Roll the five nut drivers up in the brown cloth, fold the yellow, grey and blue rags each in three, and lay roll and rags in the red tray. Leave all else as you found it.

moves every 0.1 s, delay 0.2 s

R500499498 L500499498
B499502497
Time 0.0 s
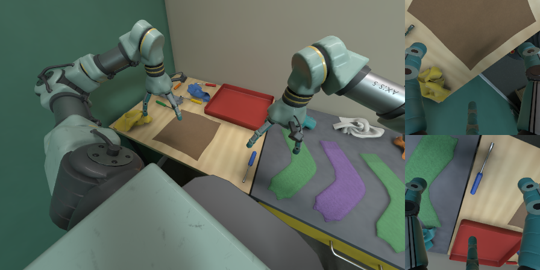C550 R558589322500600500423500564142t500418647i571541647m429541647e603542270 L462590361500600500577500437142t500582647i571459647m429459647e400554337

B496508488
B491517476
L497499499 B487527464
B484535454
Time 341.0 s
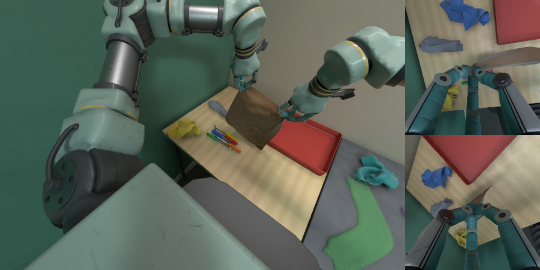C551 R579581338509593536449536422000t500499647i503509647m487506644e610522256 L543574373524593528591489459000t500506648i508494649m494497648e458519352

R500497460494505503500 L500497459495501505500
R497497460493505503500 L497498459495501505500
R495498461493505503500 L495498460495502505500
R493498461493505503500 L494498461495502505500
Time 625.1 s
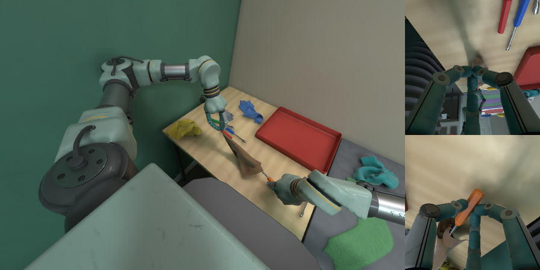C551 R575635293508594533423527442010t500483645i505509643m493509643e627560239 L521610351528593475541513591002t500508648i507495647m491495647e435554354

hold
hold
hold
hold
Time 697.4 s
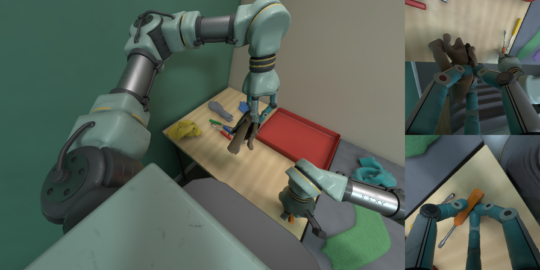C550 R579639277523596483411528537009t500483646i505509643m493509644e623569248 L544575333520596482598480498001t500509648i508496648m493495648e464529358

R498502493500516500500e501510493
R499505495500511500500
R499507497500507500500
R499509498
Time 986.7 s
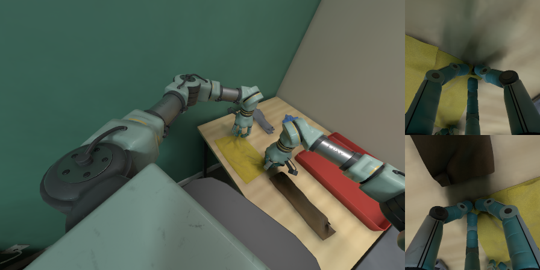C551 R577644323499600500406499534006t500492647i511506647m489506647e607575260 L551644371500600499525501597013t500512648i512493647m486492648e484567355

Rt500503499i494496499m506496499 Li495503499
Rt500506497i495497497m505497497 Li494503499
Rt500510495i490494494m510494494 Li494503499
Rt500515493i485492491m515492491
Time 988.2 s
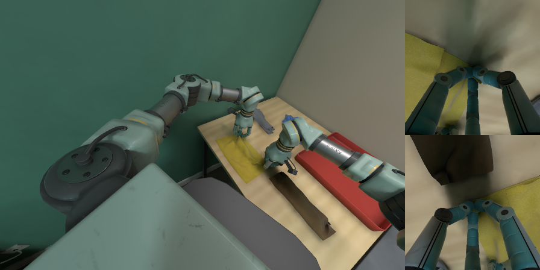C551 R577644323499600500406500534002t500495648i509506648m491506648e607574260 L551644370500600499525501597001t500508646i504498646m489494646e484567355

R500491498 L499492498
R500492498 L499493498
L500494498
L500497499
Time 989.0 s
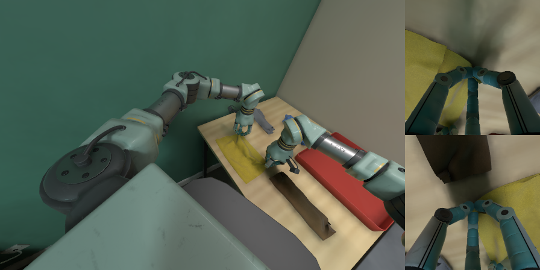C551 R577641323499600500406500535002t500495648i509506648m491506648e608573260 L551641370500600499525501597001t500508646i504498646m489494646e484565356

hold
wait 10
R500496498504495501500 L498496499498505498500
R499493497507490502500 L497493499496511496500
R498491496510485503500 L496490499493516495500
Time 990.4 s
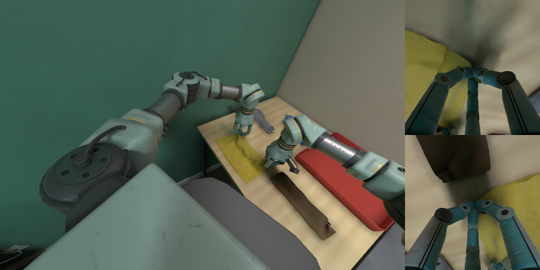C551 R576641323499600500406500534002t500495648i509507648m491506648e608573260 L551641370500600499525501597001t500508646i504498646m489494646e484565356

R497491496511484504500 L496489498492517494500
R498491496511483504500 L496489498492518494500
R498491495511483504500 L495490499493518493500
R497491495511482502500 L495491499494518493500
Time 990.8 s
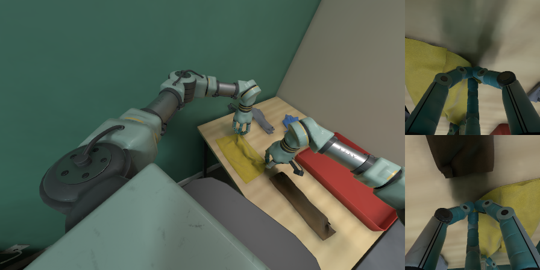C551 R576639323496599510402494519002t500495648i509507648m492506648e612573255 L550639370504600492541506591001t500507646i504497646m489494646e481564356

R496493495511482500500 L495492498495518493500
R495493495511482499500 L495493497496518493500
R495493495510482499500 L494493497497518493500
R496493495510482498500 L494493497497518492500
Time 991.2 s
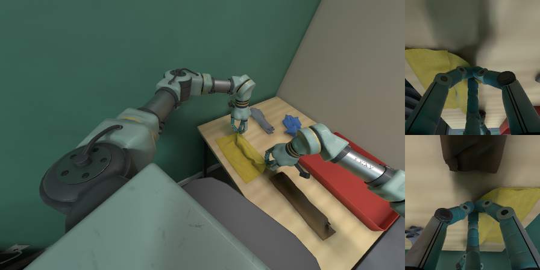C551 R574636322489597522401490496002t500495648i509506648m492506648e616574249 L549636370510598482561508579001t500507646i504497646m489494646e477564357

R496493496510482498500 L495493497497519492500
R496493496510482498500 L495493498497518492500
R495493496510482499500 L495492498497518493500
R495494495510482498500 L495493497497518493500
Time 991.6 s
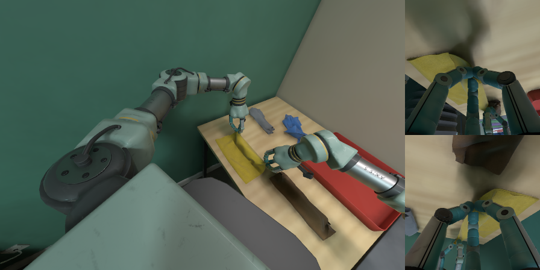C551 R573634321486594531404494473002t500495648i509507648m492506648e619575244 L547634369514596475578505563001t500507646i504497646m489494646e473564358

R495495495510482497500 L495493497498519493500
R495495495509482495500 L494495496499518493500
R495496495508482494500 L494495496501518494500
R494496495507482493500 L493496496501518494500
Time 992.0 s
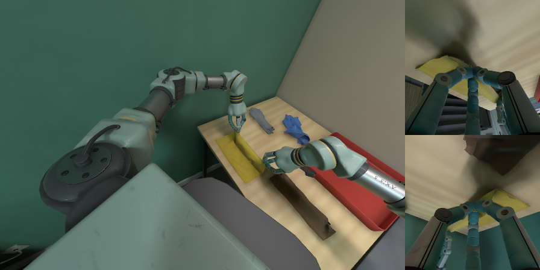C551 R571632320480590538412502452002t500495648i509506648m492506648e622575239 L545632368516593468590499543001t500507646i504497646m488494646e472564358

R494496495507482492500 L494496496502518494500
R495496495507482492500 L494496496501518494500
R495496496507482492500 L494496496501518494500
R495497495506482492500 L494496497501518494500
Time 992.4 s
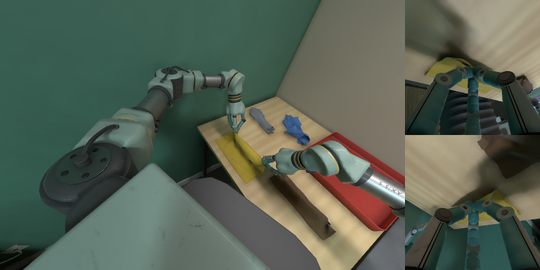C551 R569631319479588542426514434002t500495648i509506648m492507648e623574237 L543631367516592465597491522001t500507646i504497646m488495646e470563359

R494496495507482492500 L494496497502518494500
R494496495507482492500 L494496496502518494500
R494497495507482493500 L494496496501518494500
R495497496506484493500 L494496496501517495500
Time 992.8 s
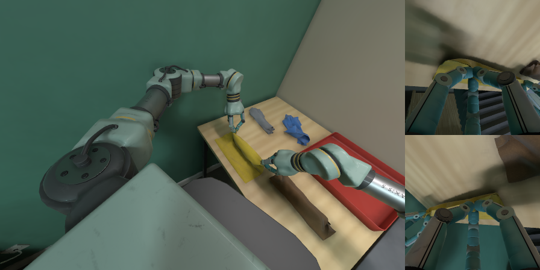C551 R567630318478587545445527421002t500495648i509506648m492507648e624572237 L541630366515592463599483499001t500507646i504497646m488495646e469562359

R496497496506486494500e502494499 L495496497501514495500
R497497497504491496500e501493501 L497497497501509497500
hold
hold
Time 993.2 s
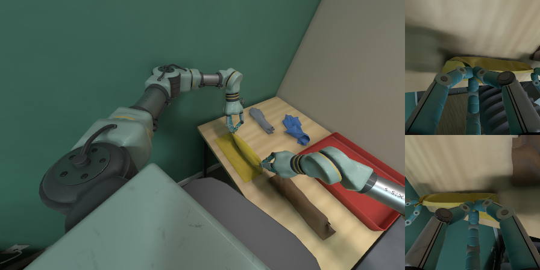C551 R565629317476585547465537414002t500495648i509506648m493507647e625570236 L539629366514591462595477478001t500507646i504497646m488495646e468561359

R500499498
hold
hold
hold
hold
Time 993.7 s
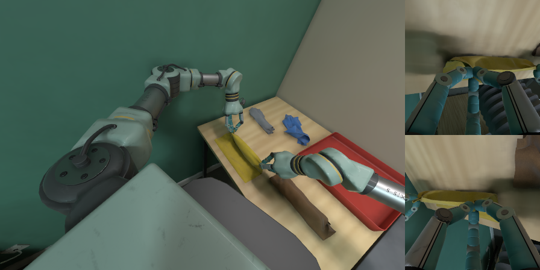C551 R565629317475585547468539414002t500495648i509506648m493507647e625569236 L539629365513591461594476475001t500507646i504497646m488495646e468561359

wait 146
R498499498501494497500 L498499498500506498500
R497500497503489495500 L496499498500512496500
R495500496505484493500 L494500497500517495500
R495500495506483492500 L494500497501519495500
R494500495506483492500 L494500496501520495500
R494500495506483492500 L494500496500520494500
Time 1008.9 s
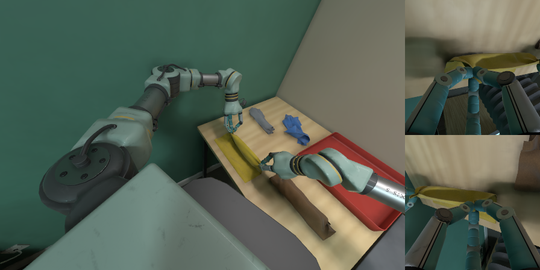C551 R564629316475584547480543412002t500495648i509506648m493507647e625568236 L538629365512591460589472465001t500507646i504497646m488495646e468561359

R494500495506482492500 L494500496500520494500
R494500496506482492500 L494500497500520494500
R494500496506482492500 L494500497501520494500
R494501495506482492500 L494500497501520494500
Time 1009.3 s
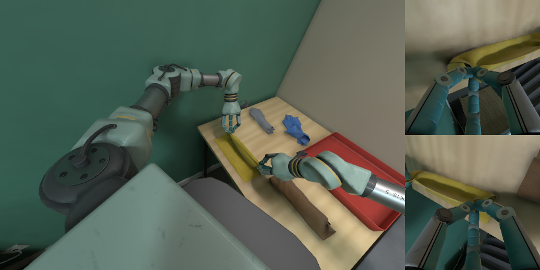C551 R562630315473584548504551414001t500495648i509506648m493507647e625567237 L536630364509590457576466444001t500507646i504497646m488495646e468561359

R494501495506482491500 L494500496501520495500
R495501495506483491500 L494500496500520495500
R494502495505483492500e498492506 L494502496500520496500
R493503495505484493500e498492506 L493503496500520497500
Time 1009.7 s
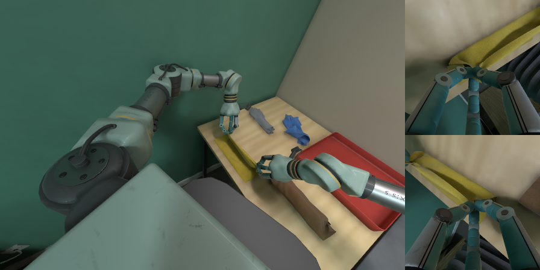C551 R560630314471583548528555421001t500495648i509506648m493507647e625565237 L534630363504590456557462427001t500507646i504497646m488496646e469561359

R492504494505484493500 L493504496500521499500
R493505494505484493500 L492504496500521499500
R493505493505484493500 L492505495500521499500
R493505494504484493500 L492505495500520499500
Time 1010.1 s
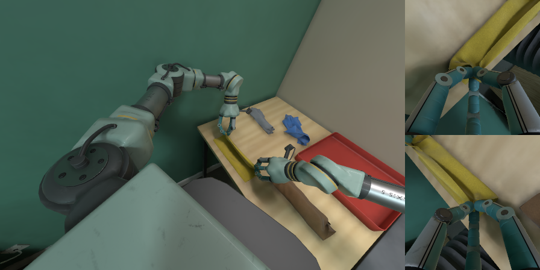C551 R557632313469583547549556433001t500495648i509506648m493507647e625562239 L531632362497590456535459415001t500507646i504497646m488496646e471560359

R493504494504485494500 L493504495500519499500
R494504495504487495500 L494503496500517500500
R497502496503491497500 L495501497500511500500
R499501496501496498500 Li488508492
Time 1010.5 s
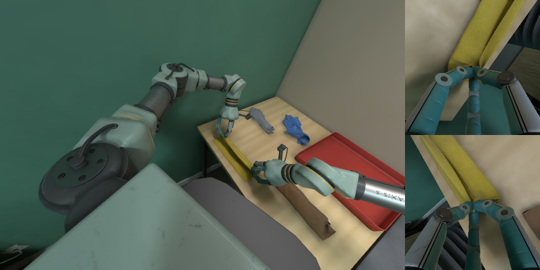C551 R555634311467583545565555448001t500494648i509506648m493507648e624561241 L528634361487590457512459410001t500507646i504497646m487496646e474559358

hold
L499499500501500500500
R500499498
hold
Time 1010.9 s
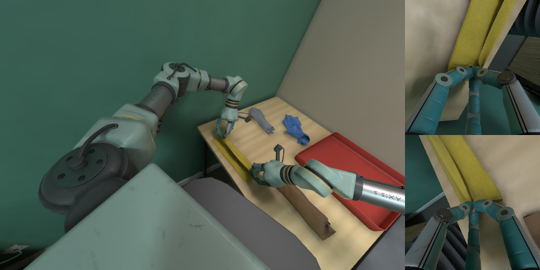C551 R554635311466583545571554455002t500494648i509506648m493507648e623560242 L527635360483589458503458409001t500507646i503497646m487496646e475559358

R500499498
R499500497499500499500 L498500498501502500500
R497502497499499498500 L496502497501504499500
R496504496499498498500 L494503497502505499500
R496505496499498498500 L493504497502505499500
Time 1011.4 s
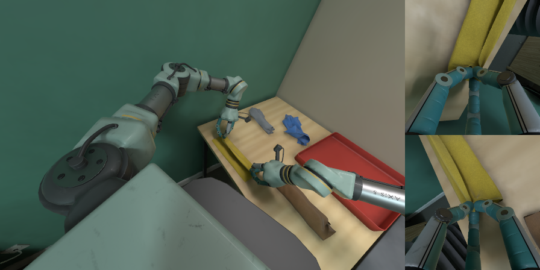C551 R553635311466583544571554455002t500494648i509506648m493507648e623560242 L527635360483590459502459409001t500507646i503497646m487496647e475559358

R496505496499498498500 L494504497503505499500
R496505497499498497500 L494505496503505498500
R497506497498499497500 L495505496504504498500
R497506497 L495506497504504497500
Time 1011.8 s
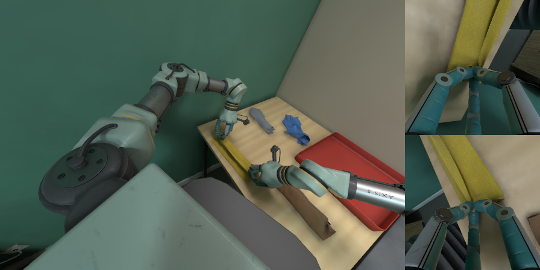C551 R552637310467584543574551456002t500494648i509506648m493507648e622561244 L525637359482591462495461408001t500507646i503497646m487496647e474559358

R498505497498500499500 L496505498504503497500
R498505497498500499500 L497505498504502497500
hold
R500501497499501499500 L499501498
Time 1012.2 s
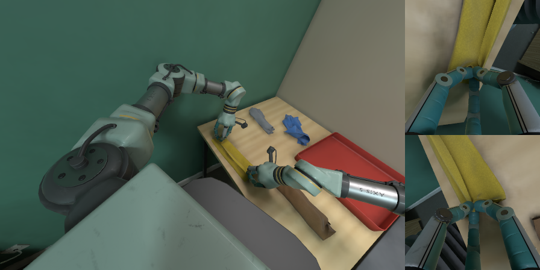C551 R551639310468586541576549457002t500494648i509506648m493507648e621561246 L524640358483593467489465407001t500507646i503497646m487496647e470560359

L499499499
hold
hold
Rm514489491 Lt500491496
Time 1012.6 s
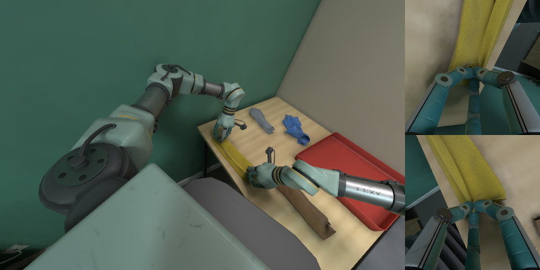C551 R551640310469586540576548456002t500494648i509506648m493507648e620562247 L524641358484594469487467406001t500507646i503497646m487496647e469560359

Rt500507495i491493494m508492494 Lt500496497i495504495m510502495
Rt500495497i501499497m498498497 Lt500506499i506498498m502497498
Rt500487499i508504499m491503499 Lt500512501i513493500m496494500
Rt500486499i510506499m489504500 Lt500513502i514492502m494494501
Rm490505501 Li511494502
